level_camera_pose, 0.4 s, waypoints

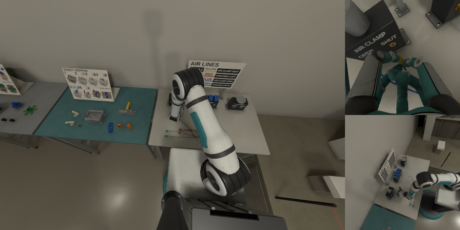R 63 878 588, 18 69 70, 8 70 -71, 26, tips 0 -23 145, 11 0 145, -10 -14 110, 13 -19 86, -10 1 144. Base. Camera 940, 0 86 51, 100 0 0
R516719397518569570508570429026t500500500i500500500m500500500r500500500l500500500 B500500500

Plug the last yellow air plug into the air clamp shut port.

R516720398518568571507571430028t500499501i487501492m497497490r499502507l514501492
